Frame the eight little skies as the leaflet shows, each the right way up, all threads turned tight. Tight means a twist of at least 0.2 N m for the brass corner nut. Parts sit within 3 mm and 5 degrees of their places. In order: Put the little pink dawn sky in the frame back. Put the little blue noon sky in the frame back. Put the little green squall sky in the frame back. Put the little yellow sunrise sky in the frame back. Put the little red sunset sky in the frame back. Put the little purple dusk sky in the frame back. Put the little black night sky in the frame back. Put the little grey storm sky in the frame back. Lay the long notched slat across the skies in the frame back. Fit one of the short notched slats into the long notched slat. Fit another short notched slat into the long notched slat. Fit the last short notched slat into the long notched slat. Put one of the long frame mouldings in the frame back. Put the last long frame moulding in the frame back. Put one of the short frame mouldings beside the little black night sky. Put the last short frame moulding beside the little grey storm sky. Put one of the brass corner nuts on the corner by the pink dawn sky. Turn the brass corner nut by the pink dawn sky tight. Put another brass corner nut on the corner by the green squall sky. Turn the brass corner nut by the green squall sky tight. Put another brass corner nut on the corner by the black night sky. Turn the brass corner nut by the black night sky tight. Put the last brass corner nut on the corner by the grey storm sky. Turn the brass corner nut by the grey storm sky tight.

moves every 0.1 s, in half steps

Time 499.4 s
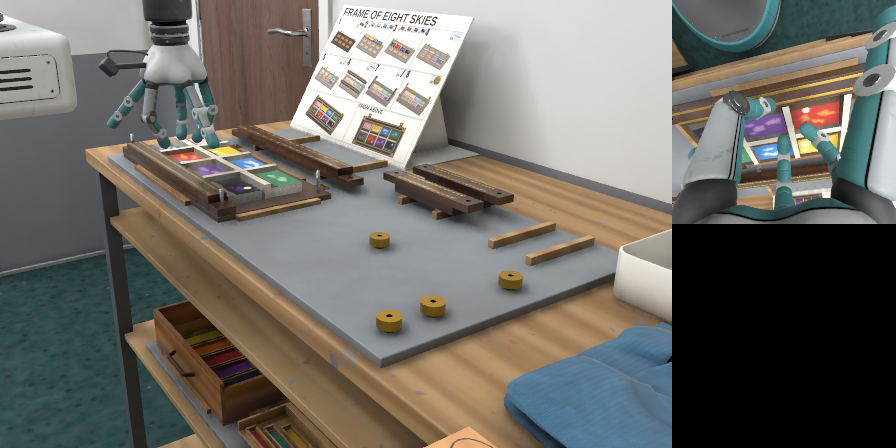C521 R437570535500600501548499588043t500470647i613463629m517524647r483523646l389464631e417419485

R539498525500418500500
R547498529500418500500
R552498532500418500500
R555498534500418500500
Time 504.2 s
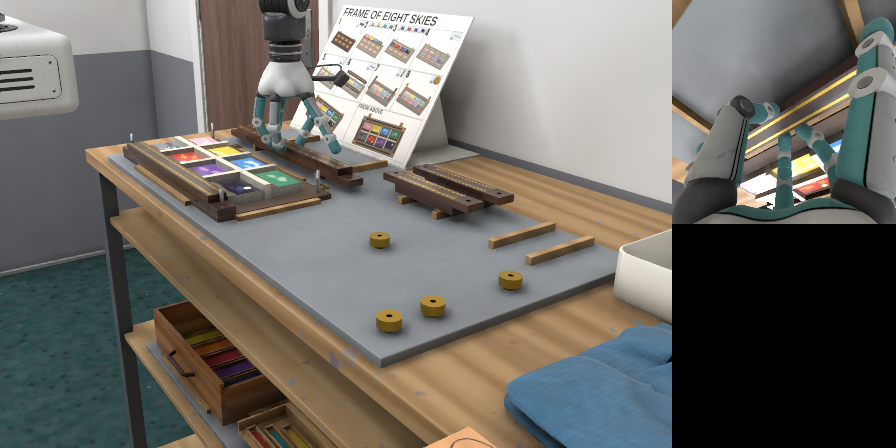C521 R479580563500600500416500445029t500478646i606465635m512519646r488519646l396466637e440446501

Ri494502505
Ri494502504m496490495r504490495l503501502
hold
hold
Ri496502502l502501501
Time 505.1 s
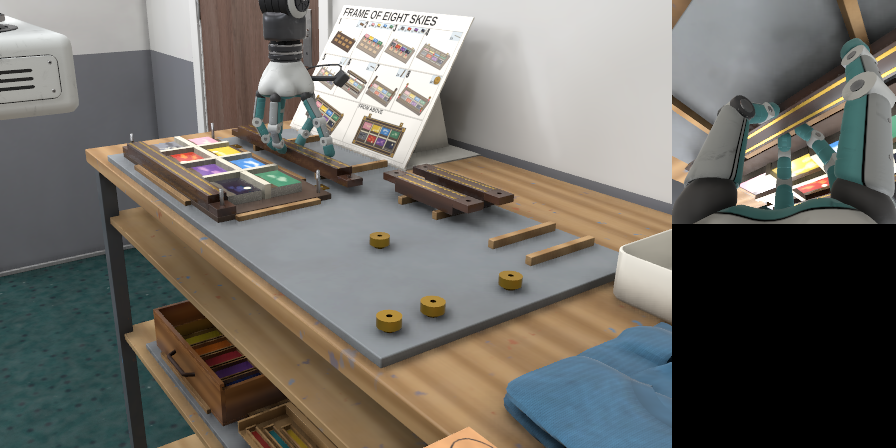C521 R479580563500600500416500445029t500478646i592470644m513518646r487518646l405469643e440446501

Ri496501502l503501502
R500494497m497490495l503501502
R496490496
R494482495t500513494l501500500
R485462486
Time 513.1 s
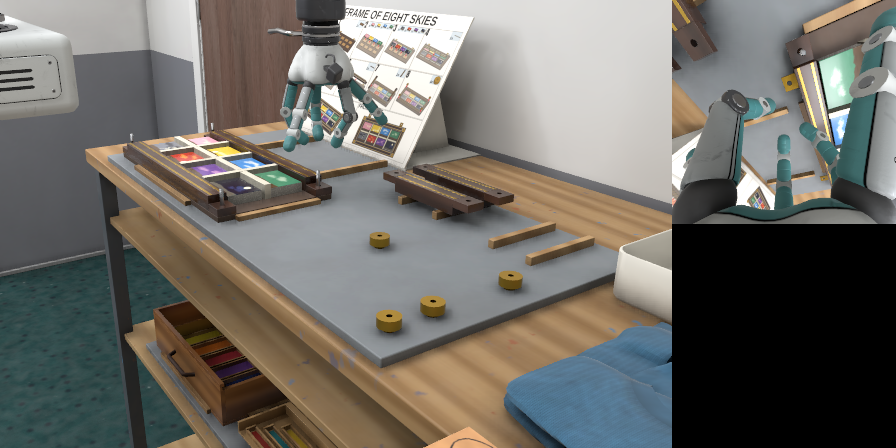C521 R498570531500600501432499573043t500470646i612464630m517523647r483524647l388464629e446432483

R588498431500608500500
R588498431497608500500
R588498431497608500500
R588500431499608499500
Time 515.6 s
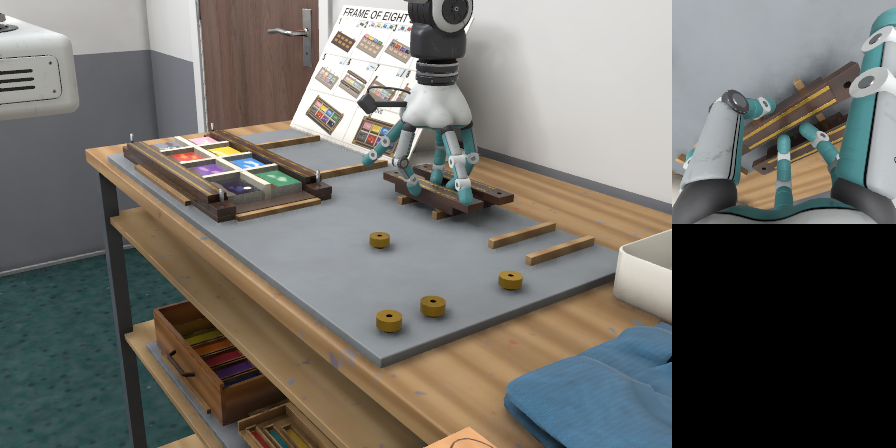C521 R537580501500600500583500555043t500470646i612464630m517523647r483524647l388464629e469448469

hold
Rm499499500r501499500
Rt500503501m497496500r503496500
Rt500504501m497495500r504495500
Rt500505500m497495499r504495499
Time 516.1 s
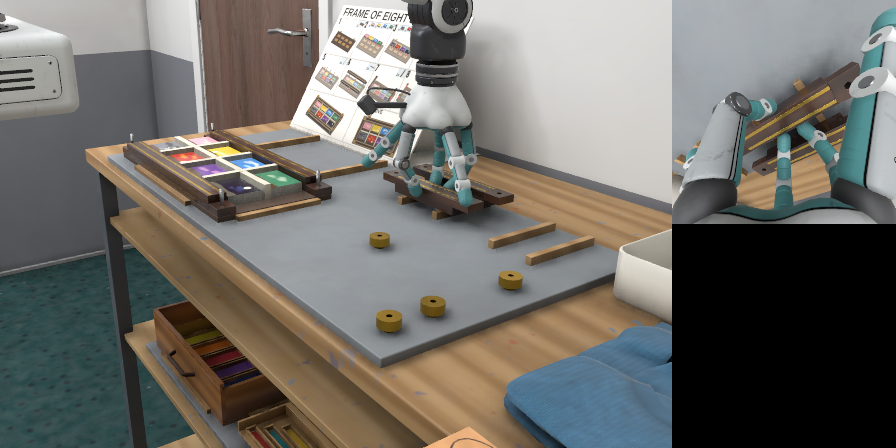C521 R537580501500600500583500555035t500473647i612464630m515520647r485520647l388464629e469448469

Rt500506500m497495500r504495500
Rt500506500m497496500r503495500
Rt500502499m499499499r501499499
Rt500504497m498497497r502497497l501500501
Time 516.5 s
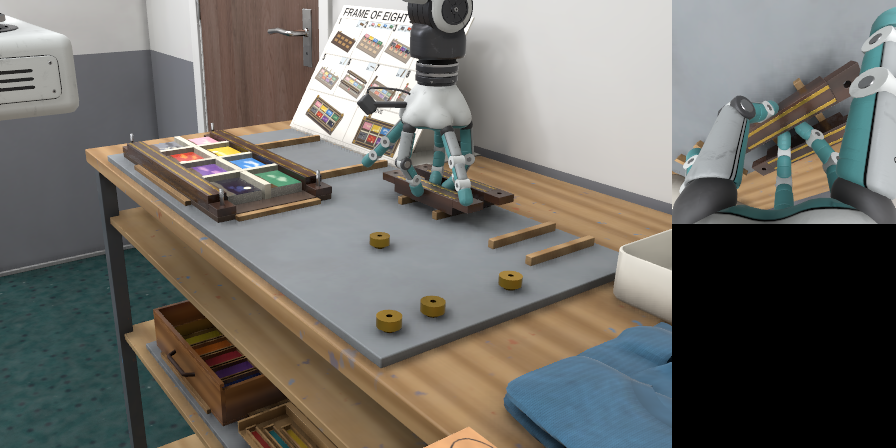C521 R537580501500600500583500555031t500475648i612464630m513518647r487518647l388464629e469448469

Rt500508495i497501502m496495496r504494496l504501504
Rt500510495i494502506m496493496r504493496l506502505
Rt500509496i492502507l506502505
Ri493502505m497494497l506502505
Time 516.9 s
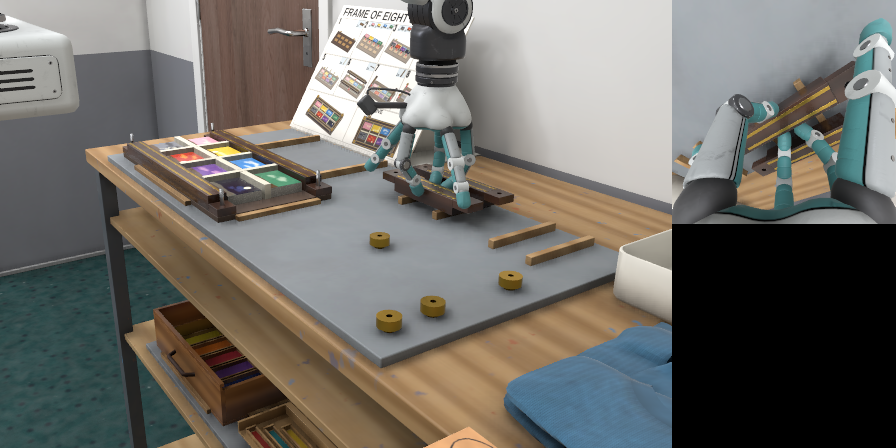C521 R537580501500600500583500555029t500476646i605466636m512518646r488518646l393465634e469448469

Ri495502504l506502505
Ri495502504l506502504
Ri495502504l506502504
Ri498501501l506502504
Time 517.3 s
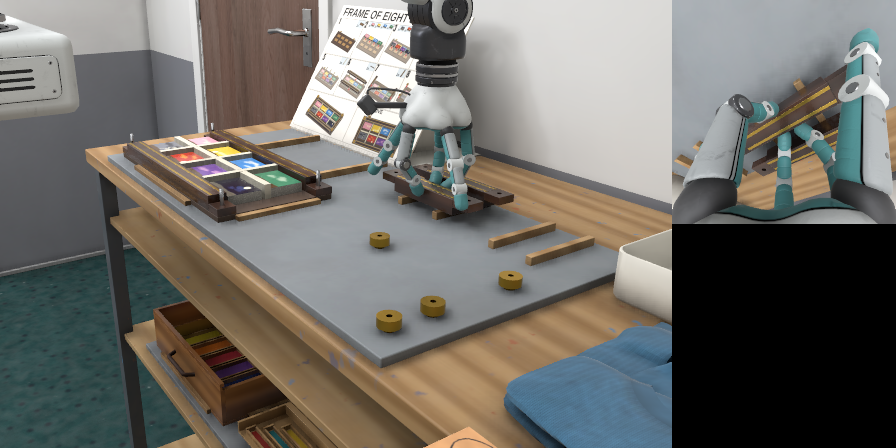C521 R537580501500600500583500555029t500476646i599468640m512518646r488518646l400467639e469448469

R496494499500498500500t500512494m496491496r505491495l507502504
R489486498500494500500t500513494r505490495l507502504
R469468499500478500500i497500501
R443448500500460500500i495501503l505502502
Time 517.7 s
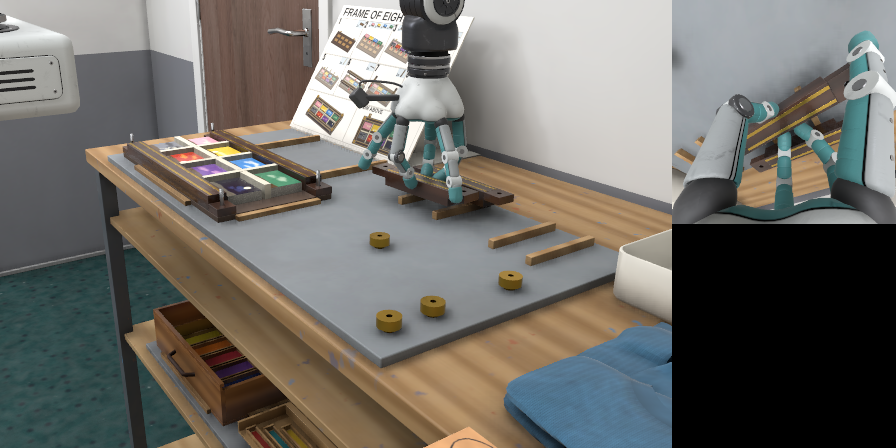C521 R532576501500600500576500565028t500476646i598468641m512517646r488517646l407470643e466444469

R416440499500440500500i494502503l504502502
R395448499500424500500i495502503m496491495
R383466501500416500500
R380484501499414501500i496501502
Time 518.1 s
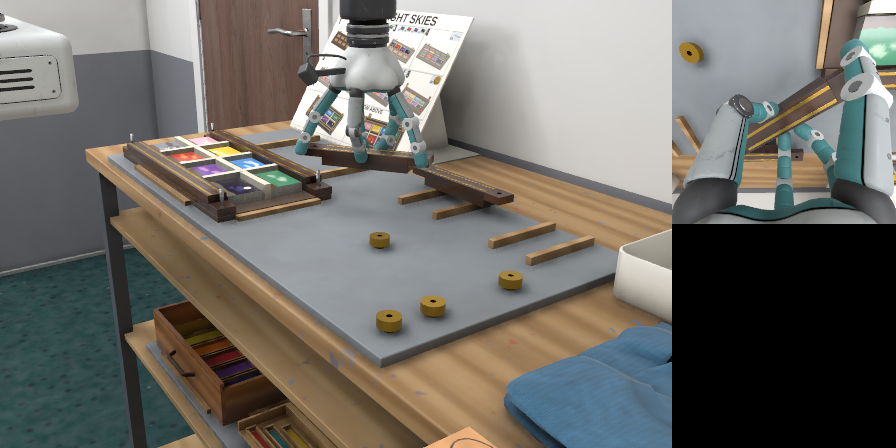C521 R509567501501600500530500596028t500476646i592470644m512517646r488517646l410471645e453428468

R381496500499412501500
R381498500500410503500
R390500499500414503500
R404502499500422503500
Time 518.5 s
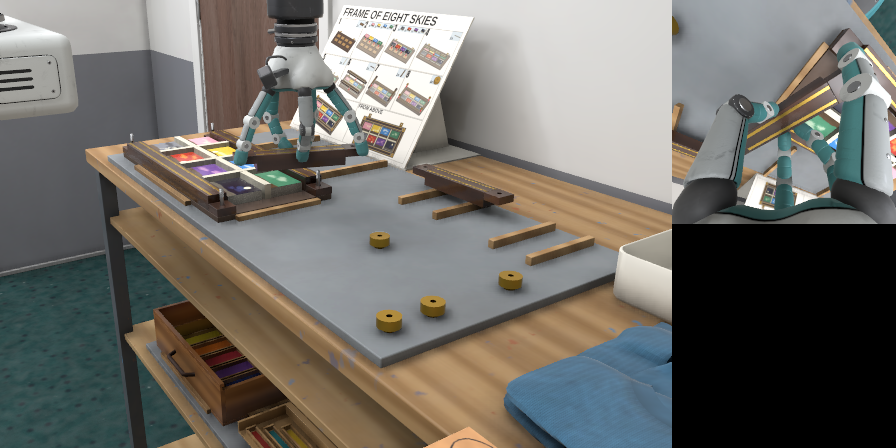C521 R485567502500600500466500594028t500476646i590471645m512517646r488517646l411471645e441420468

R428512499500442500500
R457526499500466500500
R480530498500484503500
R494522497501494501500t500513493m497491496r503490495
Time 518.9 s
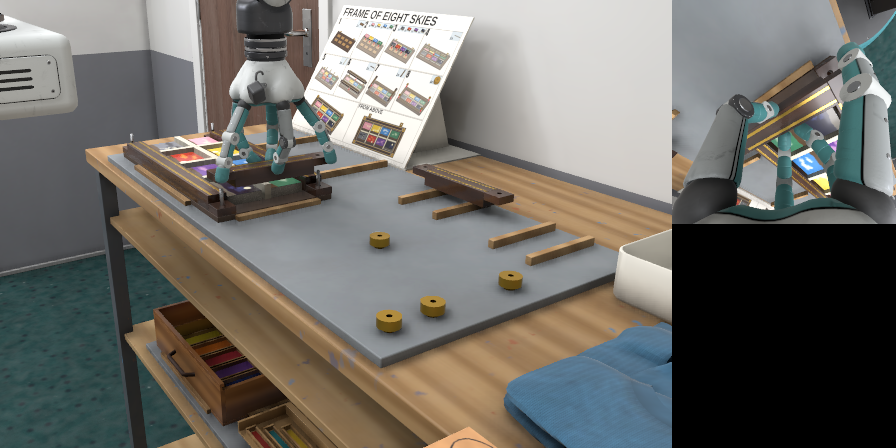C521 R477572502499600499444500583028t500476646i590471645m512517645r488517646l411471645e439420471

R500510497
hold
hold
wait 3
R500500497
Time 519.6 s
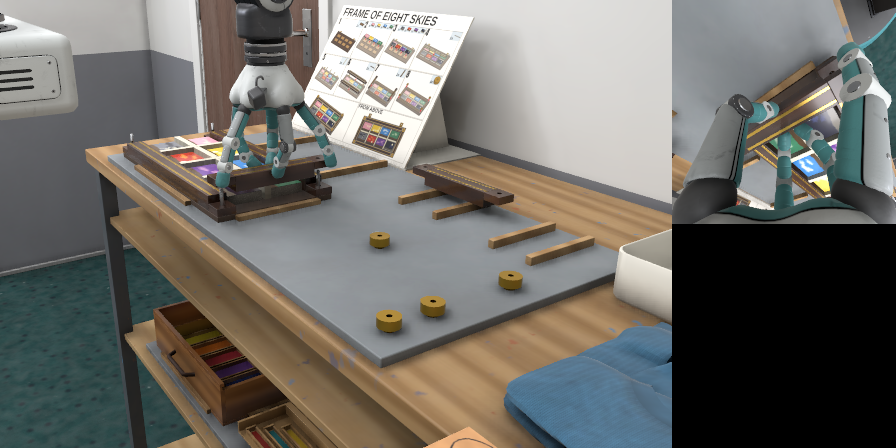C521 R477573502500600500444500583028t500476646i590471645m512517646r488517646l411471645e439421471

hold
hold
hold
R500500497m498490496
R499502499
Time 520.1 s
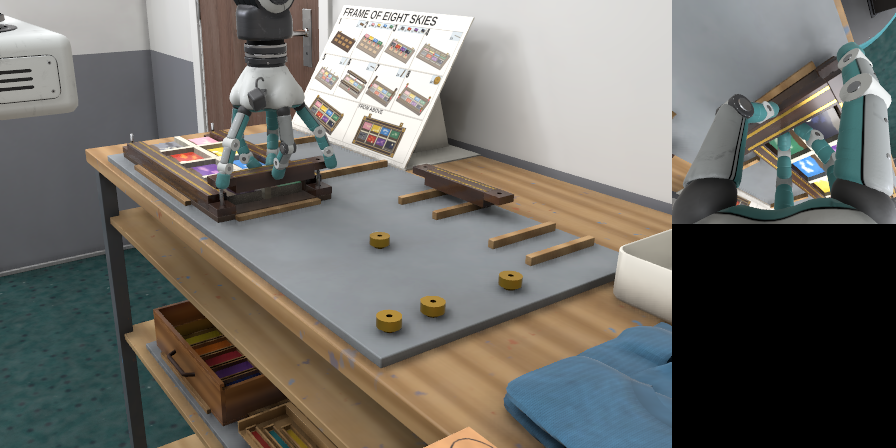C521 R477574502500600500444500583028t500476646i590471645m512517646r488517646l411471645e440421471

R500504500
R501506499
R500508497
R500510497
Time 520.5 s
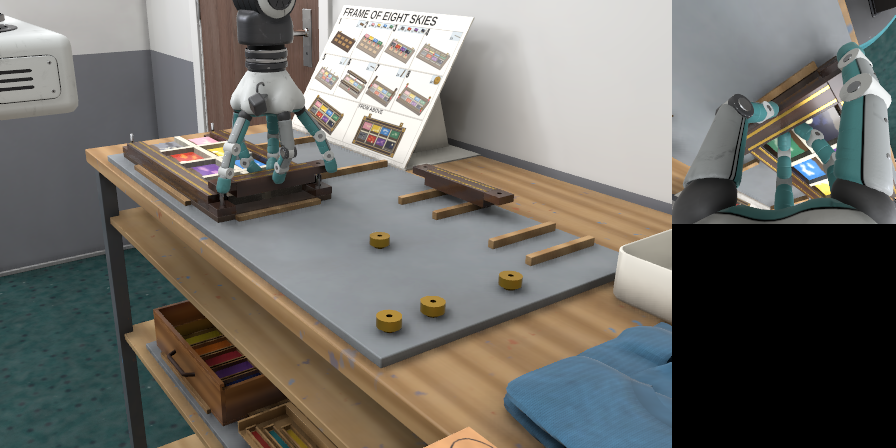C521 R477575502500600500444500583028t500476646i590471645m513517646r488517646l411471645e441422472

R500510497
R500508497
R500506497
R499506499500498500500
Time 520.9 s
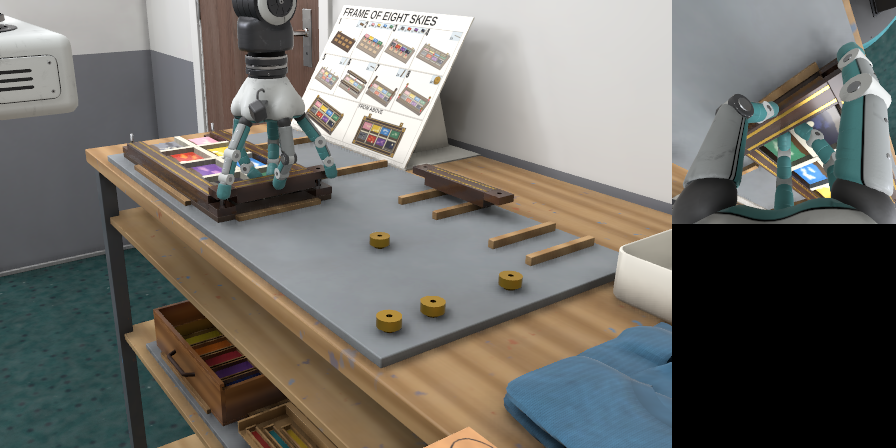C521 R477578502500600500444500583028t500476646i590471645m513517646r488517646l411471645e442423473

R500506497
hold
R499500499r502490496
R499502499
hold
R497502497
hold
R498504496
R500504494
R500498497
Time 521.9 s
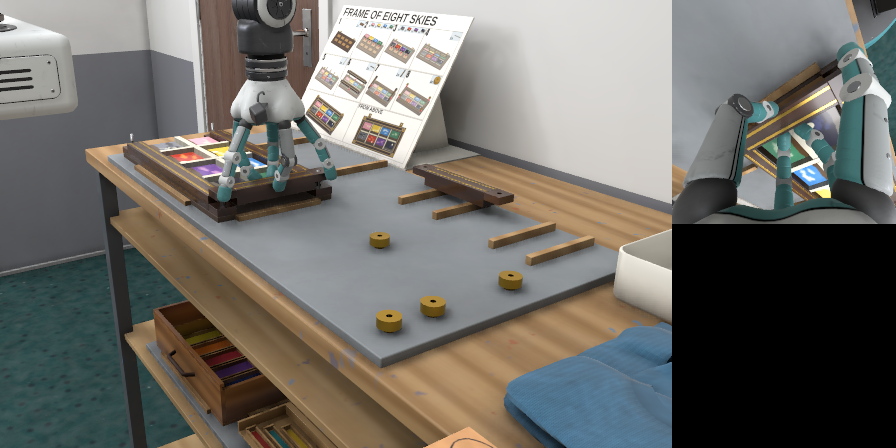C521 R477578502500600500444500583028t500476646i590471645m512516646r488516646l411471645e443424474

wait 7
Rt500514493m499490496
R500500500
hold
R499500499
R497500497
hold
R498502496
R500502494
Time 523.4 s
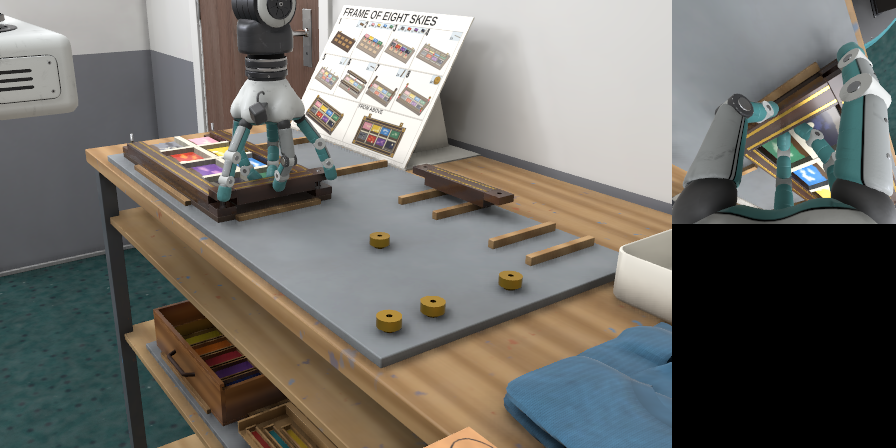C521 R477578503500600500444500583028t500476646i590471645m513516646r488516646l411471645e442424474

R501502496
hold
R501502499
R500502500r501491496
R497504500
hold
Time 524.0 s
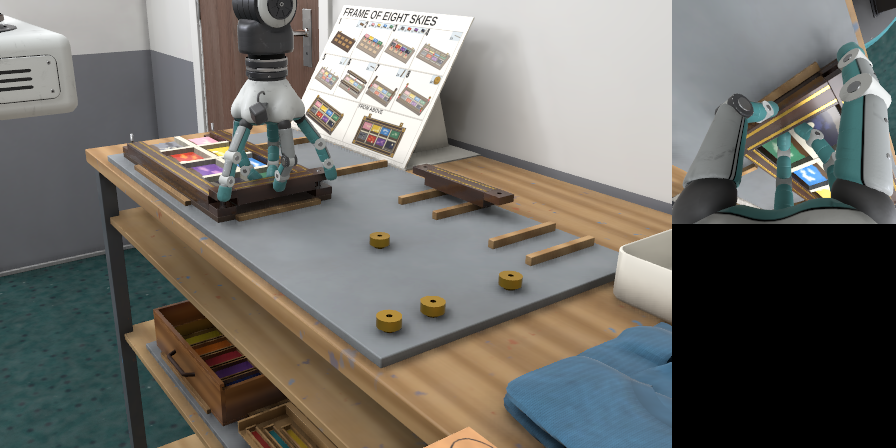C521 R477578503500600500444500583027t500475646i590471645m513516645r488516645l411471645e443424474

R500506497
R500508497
R498510496
R500498497r500492498
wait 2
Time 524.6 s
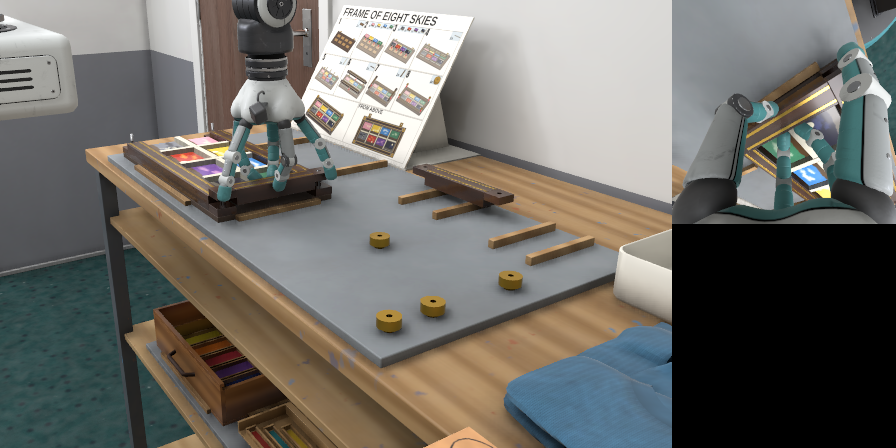C521 R477578503500600500444500583028t500476646i590471645m513516646r488516646l411471645e443424474

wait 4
R500498497
R500496497
R500494497500502500500
R500494497
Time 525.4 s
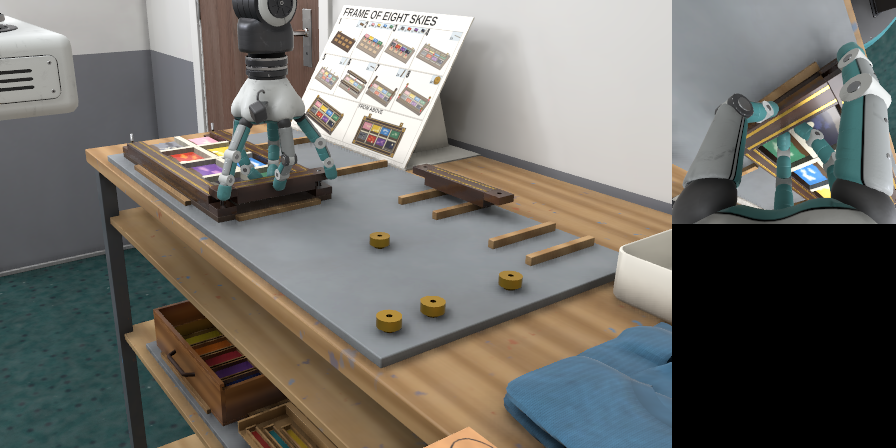C521 R477578503500600500445500583028t500476646i590471645m513516646r488517646l411471645e442424474

R498496496499500501500m499490496r501490496
R498498496
R498502496
R500504497
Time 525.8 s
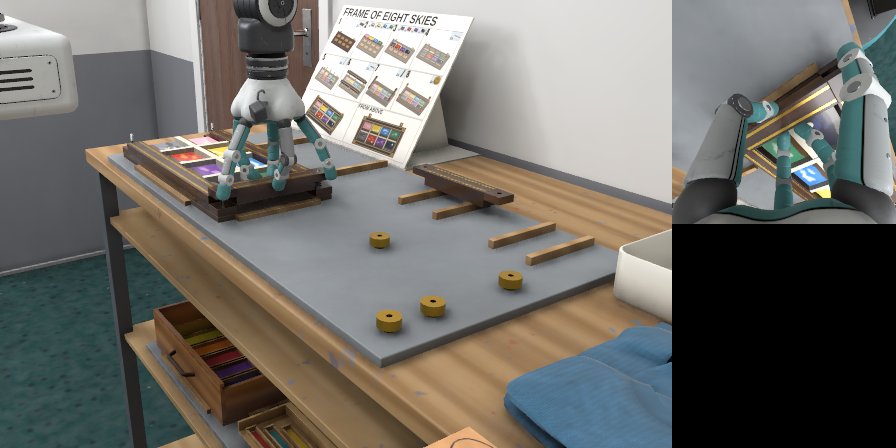C521 R477578502499600499444500583028t500476646i590471645m513516646r488516646l411471645e442424474

R501502499
R501502499
R500502500
R499502499
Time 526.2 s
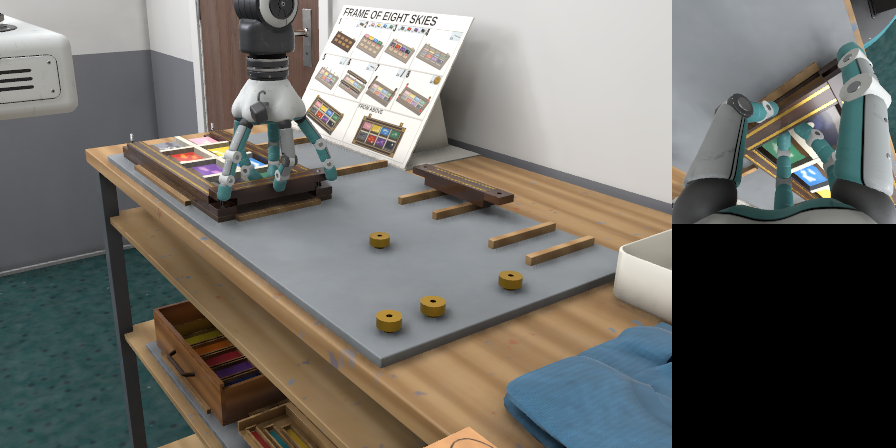C521 R477578503499600499444500583027t500475646i590471645m513516646r488516645l411471645e443424474

hold
R498502496t500515493r500492498
R498504496
R500504494
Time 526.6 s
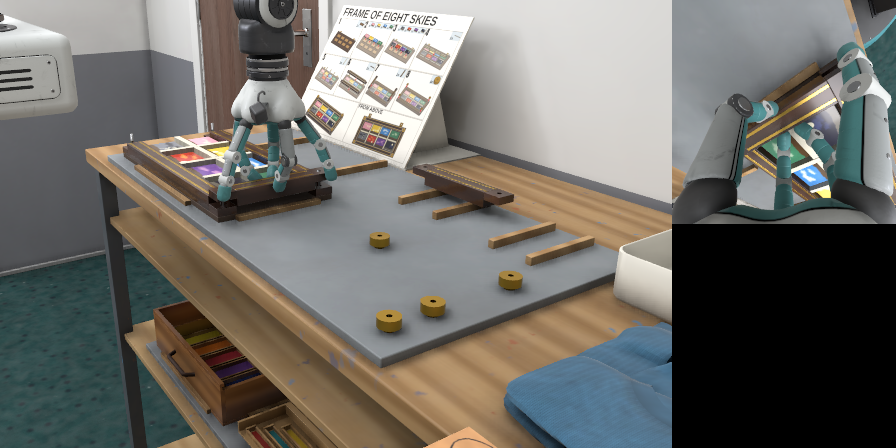C521 R477578503499600499444500583027t500475646i590471645m513516646r488516645l411471645e443424474

R500498497500500500500
R498500496
hold
hold
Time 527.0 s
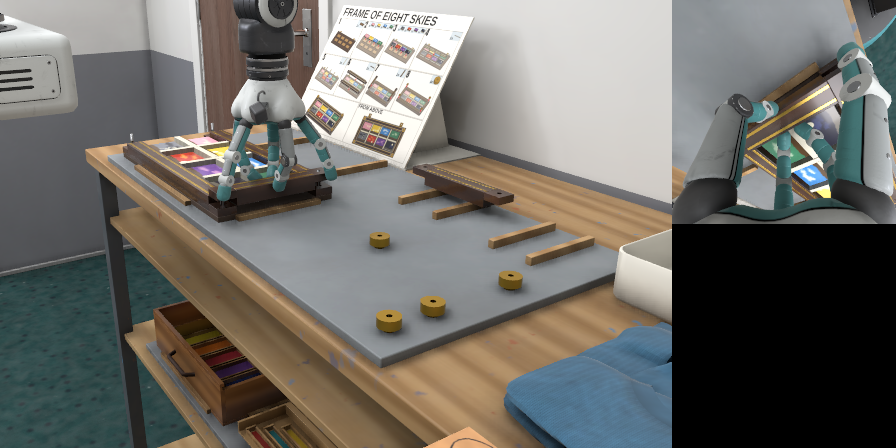C521 R477578503499600500445500583028t500475646i590471645m513516646r488516646l411471645e443424474

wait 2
R498502496
R498504496
R499504499
R497504497
hold
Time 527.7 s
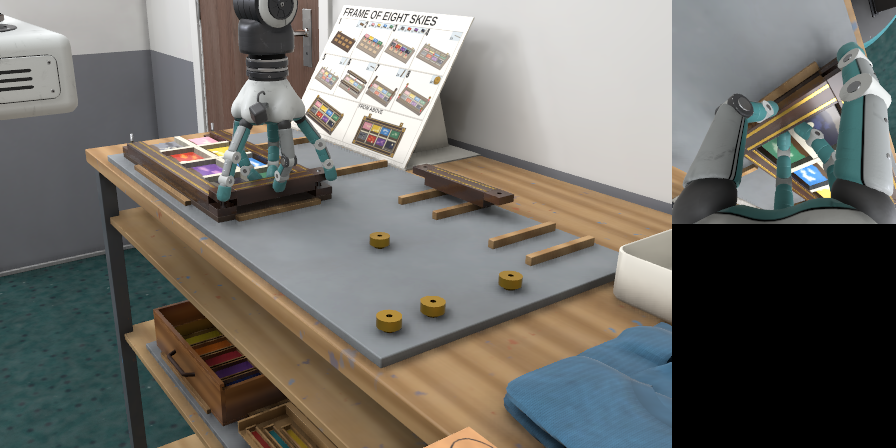C521 R477578503499600500445500583027t500475647i590471645m513516646r488516645l411471645e443424474

R497504494
R498506493
R500506494
R503506494t500516492m499491496r499492498
R501506496
R500506497
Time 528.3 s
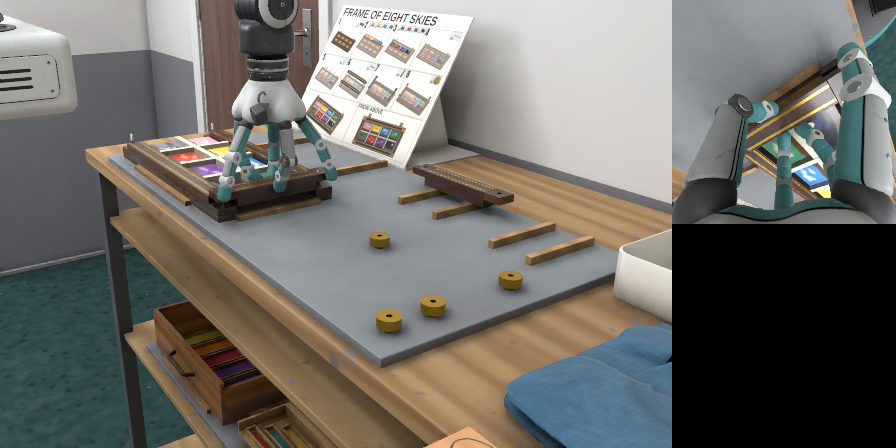C521 R477578503499600500445499583027t500475646i590471645m513516646r489516645l411471645e443424474

R499506499
R497506500
R496506499
R496506496r497493499
R497508494
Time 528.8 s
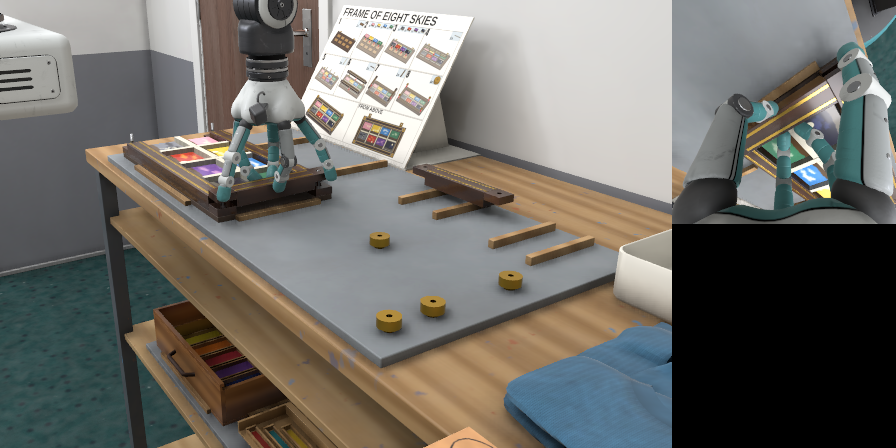C521 R477578503499600500445500583027t500475647i590471645m513516646r488515645l411471645e443424474

R500510494
R500512494
R498514496
R500498497500500500500t500514494m493493496r505493497
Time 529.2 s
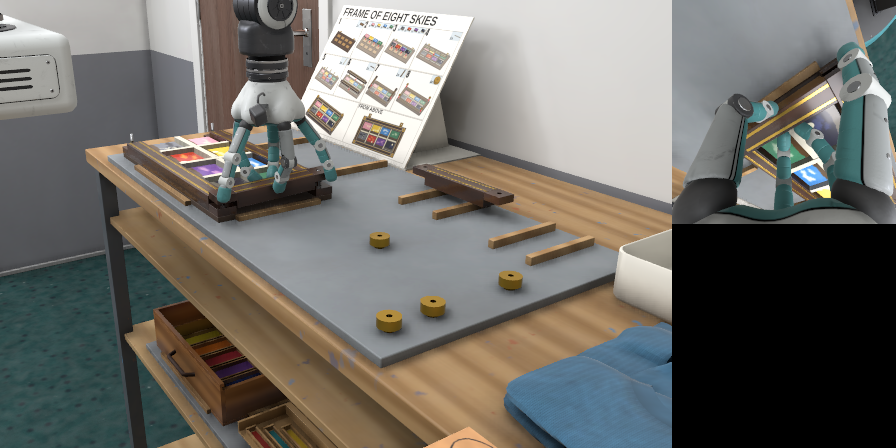C521 R477579503499600500445499583027t500475647i590471645m513516645r488515644l411471645e443424474

hold
Rm494492496r507492496
Rm496491495r505490495
hold
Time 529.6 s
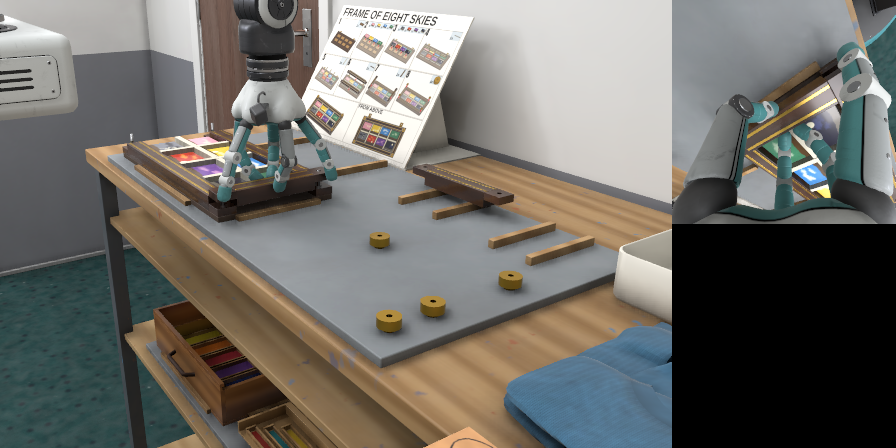C521 R477578503499600500445499583027t500476647i590471645m511517646r489517645l411471645e443424474

hold
R498500496
R498498496499500501500
R498496496m498491496
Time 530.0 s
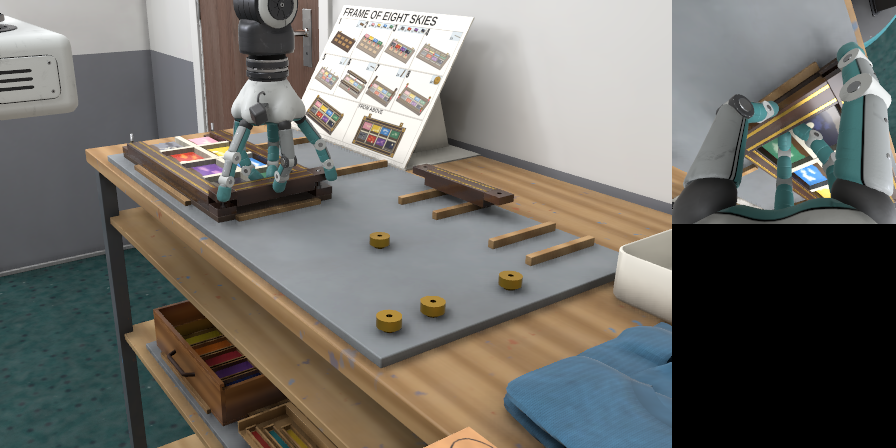C521 R477578503499600500445499583027t500476647i590471645m511516645r489516645l411471645e443424474

R500494497499500501500
R500494497499500501500
R498496496
Rm498491496r504489495
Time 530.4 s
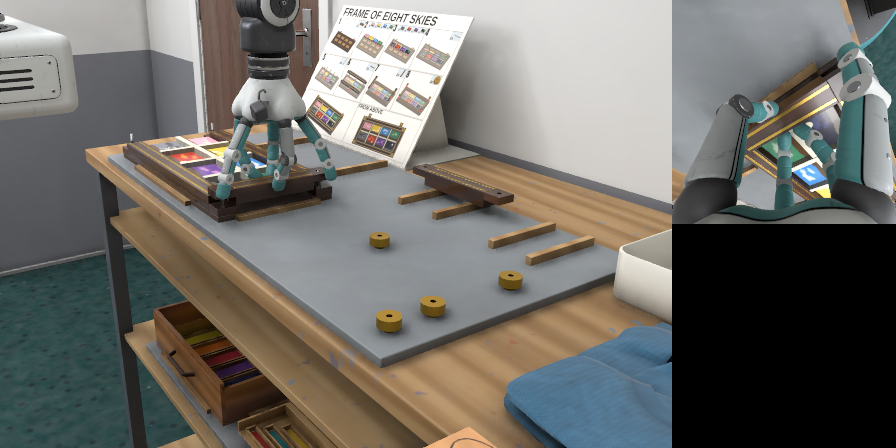C521 R476578502498600499445500583027t500476647i590471645m511516645r489516645l411471645e443424474

R498502496
R500504497
R501502499
R501502499
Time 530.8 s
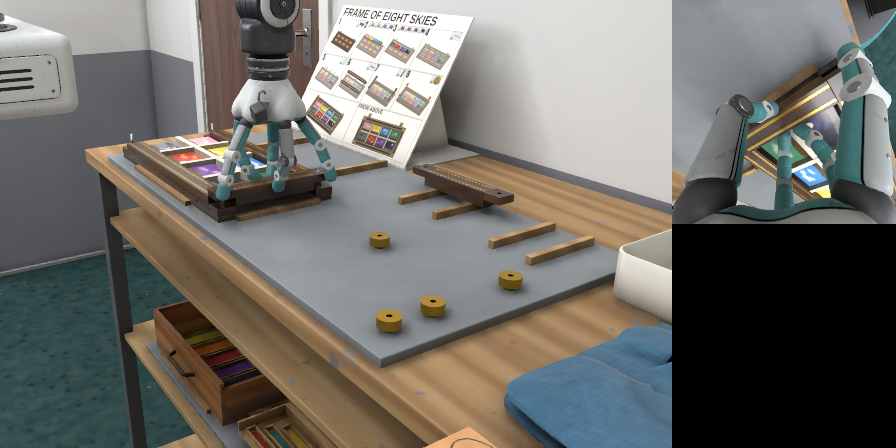C521 R476578502498600499445500583027t500476647i590471645m511516645r489516645l411471645e443424474

hold
R499504499m499491496r503489494
hold
R498502496
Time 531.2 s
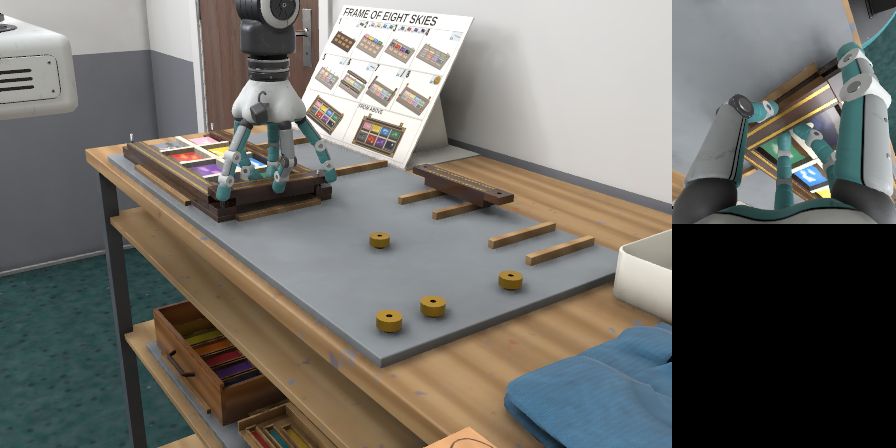C521 R477579502498600499445499583026t500475647i590471645m511516645r489516644l411471645e443424474

R500502494
hold
R501504496m500491497
R501506496
R500498497
Rr501489496
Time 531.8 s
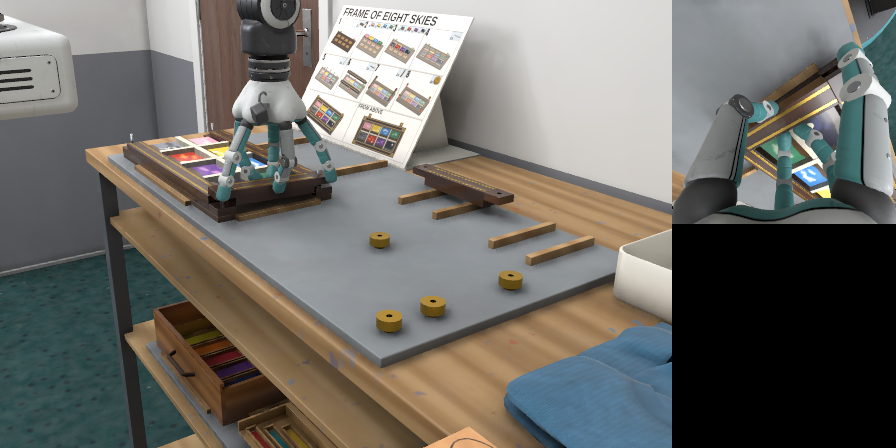C521 R477579502498600499445499583027t500475647i590471645m512516645r489516644l411471645e443425474

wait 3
Rt500514493m501491497
R501500496
hold
R500500497500498500500
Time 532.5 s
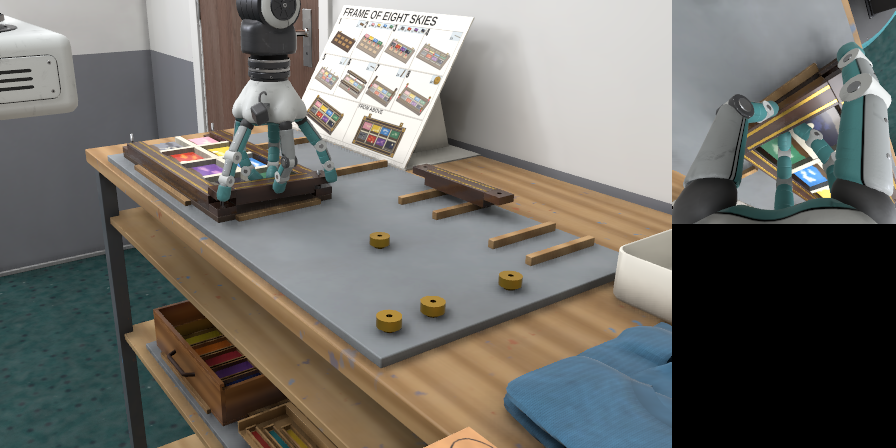C521 R477579502498600499445499583027t500475647i590471645m512516646r489516644l411471645e443424474

hold
R501500496500496500500
R501502496m502490497r501488496
R503502497
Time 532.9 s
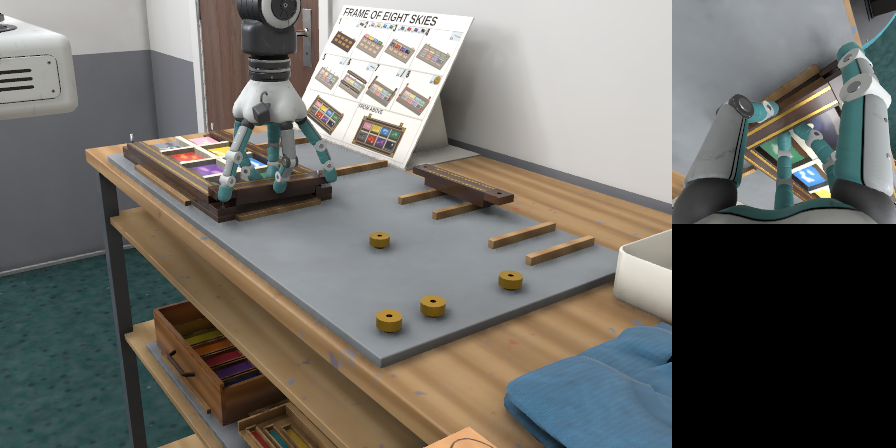C521 R477579502498600499443499582027t500475647i590471645m512516646r489516644l411471645e443425474

hold
R503502497499500499500
R501504499499504499500
R500504500500504500500
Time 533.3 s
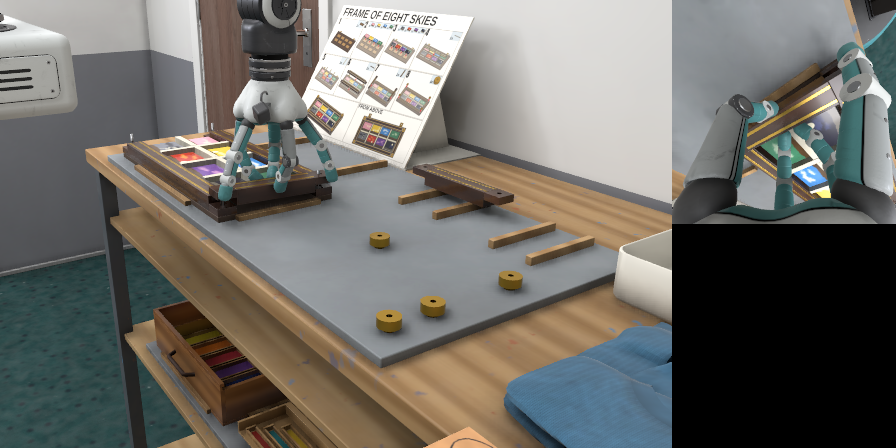C521 R477579503498600499444500583026t500475647i590471645m512516646r490515645l411471645e443425474

R499504499500502500500m503490497r499489496
R498504496
R498504493500496500500
R500504492500492500500
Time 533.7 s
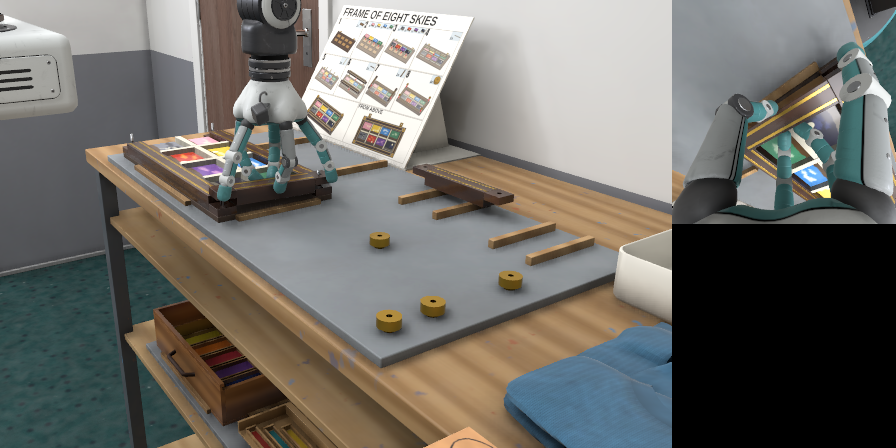C521 R477579503498600499444499583026t500475647i590471645m512515646r490515644l411471645e443425474

hold
R501506496499500499500
R501508496499502499500
R501510496
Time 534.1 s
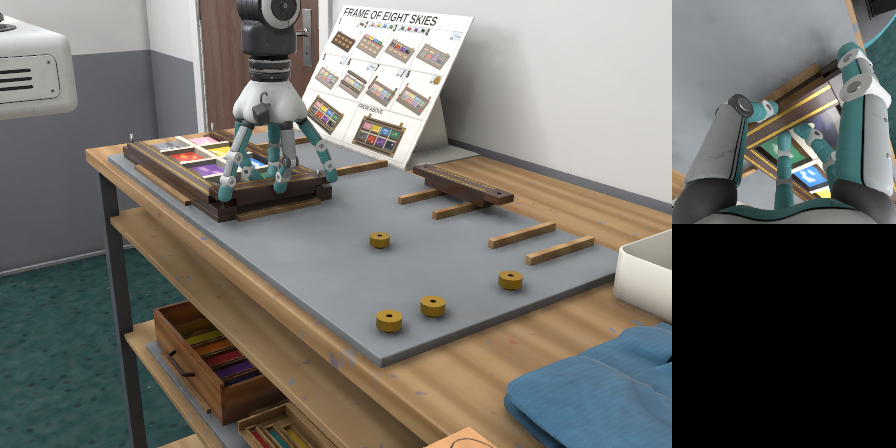C521 R477579503498600499444500583026t500475647i590471645m512515646r490515644l411471645e443425474

R500498497500500500500
Rm504491497r498489497
hold
hold
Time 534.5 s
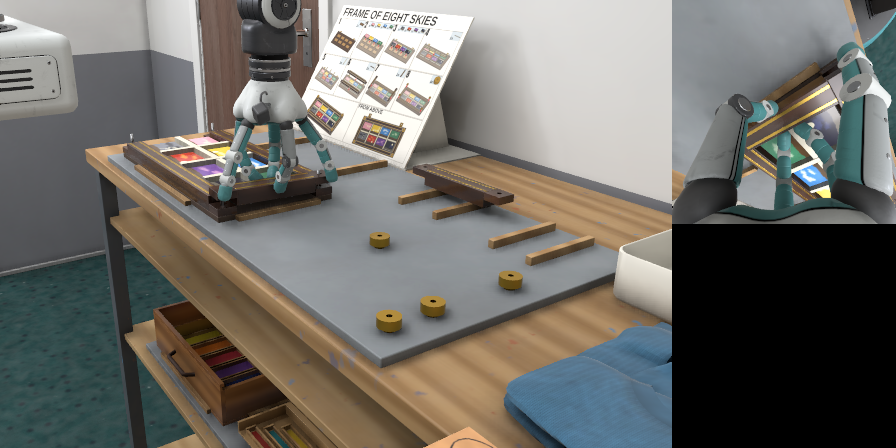C521 R477579503498600499444500583027t500475647i590471645m512516645r489515644l411471645e443425474

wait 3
R501498496
R501496496501498499500
R501494496501498496500
R501492496
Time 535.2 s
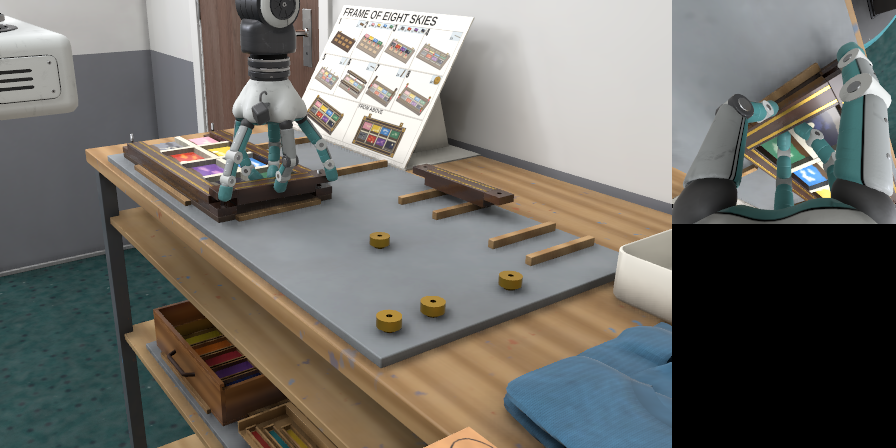C521 R477578502499600500444500583027t500475647i590471645m513516646r489516645l411471645e443424474

R500492497503500497500
R501496499t500515492r499488495
R501500499t500514493
R501502499
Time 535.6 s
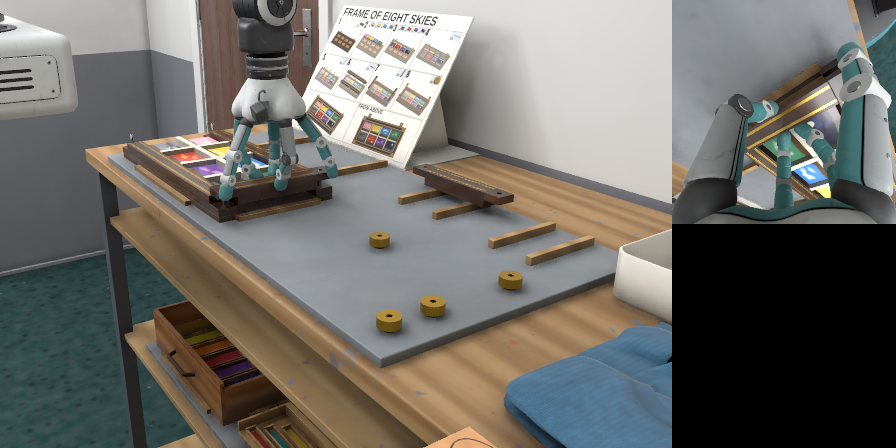C521 R477578503500600501444500583027t500475647i590471645m513516646r489515645l411471645e442424473

R501504499
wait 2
R500502497
hold
R498502496
hold
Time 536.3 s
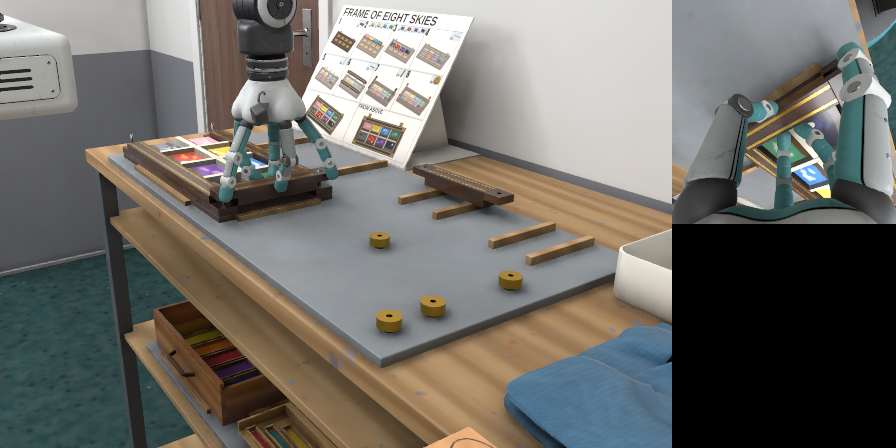C521 R477578503501600501444500583027t500475647i590471645m513515645r489515645l411471645e443424474

R500504494
hold
R501504496
R501506496
R500498497
R501498496
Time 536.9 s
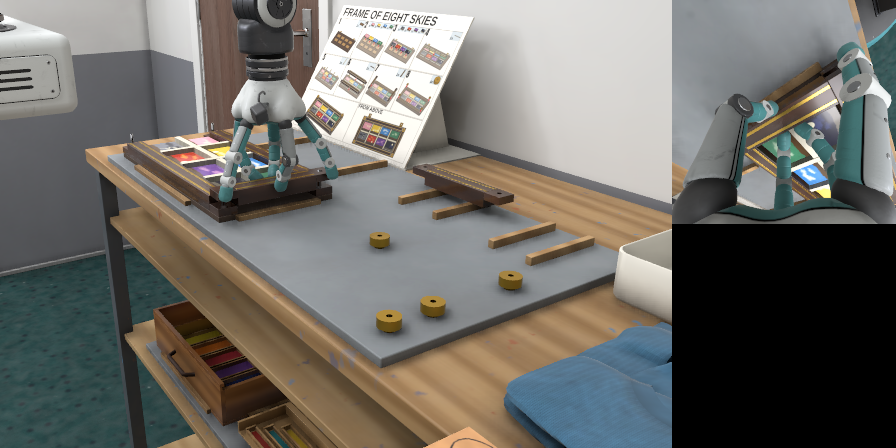C521 R477578503500600501444500583027t500475647i590471645m513516645r489515645l411471645e443424474

hold
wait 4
R500498497
R499496499497500500500
hold
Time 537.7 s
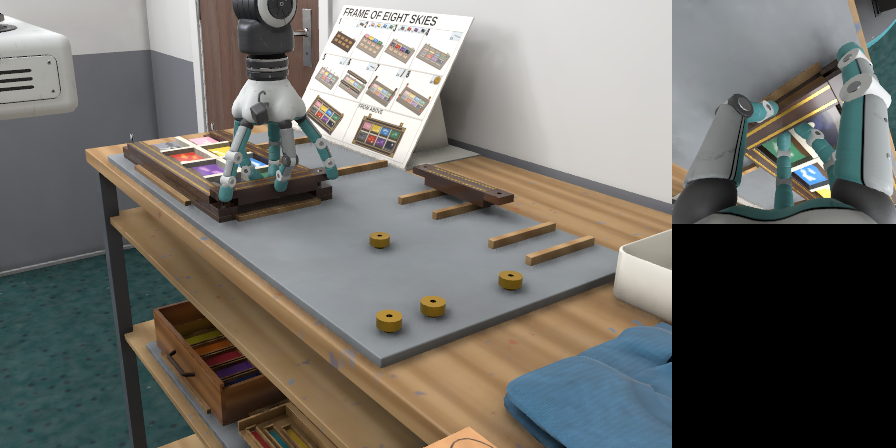C521 R477578503500600500444500583027t500475647i590471645m513516646r489515645l411471645e442424474

R499498499499500501500
R500498497500500503500
hold
R500498497499500501500
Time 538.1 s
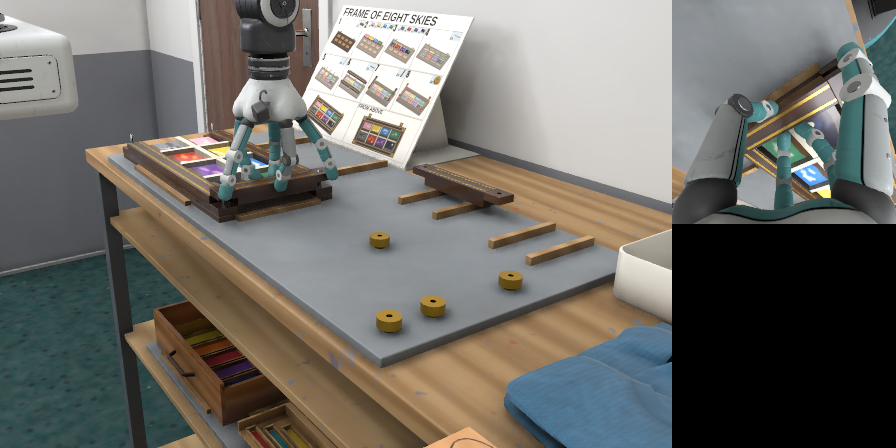C521 R477578503499600499444500583027t500475647i590471645m513516646r489515645l411471645e443424474

R500500497499498501500
Rm502491498r500488495
R501500499499500501500
hold
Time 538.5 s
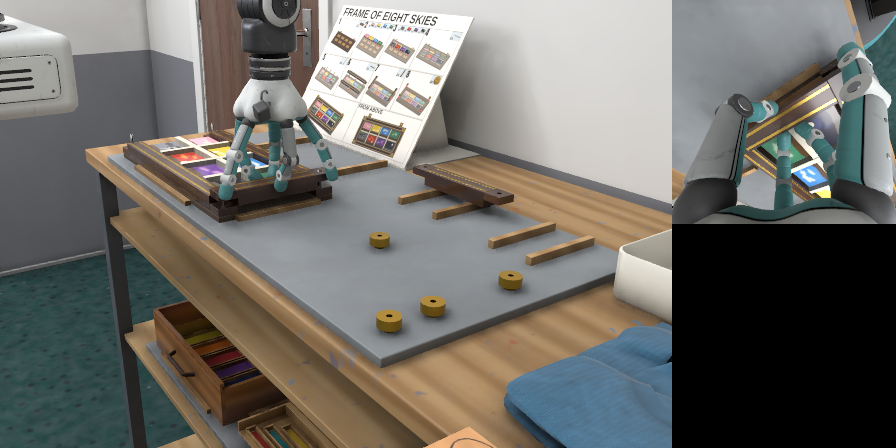C521 R477578503498600498444501583027t500475647i590471645m514516646r489515645l411471645e443425474

hold
hold
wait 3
R499500499501500499500
hold
